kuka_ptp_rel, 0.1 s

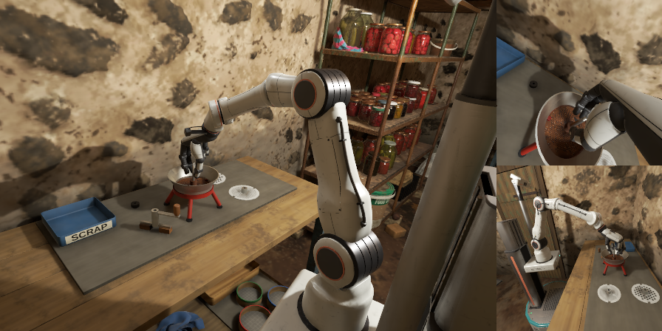R joints 21 18 96 -5 33 -14, 696 -215 163, -1 0 -100, 95 -31 0, 29, tips 22 43 175, 33 94 177, 9 92 177, -14 57 92, -30 56 83. Torso joints 426. Base. Camera -15 600 662, 46 -80 -39, -85 -53 8

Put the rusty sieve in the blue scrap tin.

PTP_REL {A1 0.01, A2 0.51, A3 0.76, A4 0.58, A5 -1.47, A6 0.17}
GRIP(34.0)
SET_thumb({thumb_x -0.1, thumb_y 1.6, thumb_z -0.1})
SET_middle({middle_x 0.4, middle_y -1.6, middle_z 0.1})
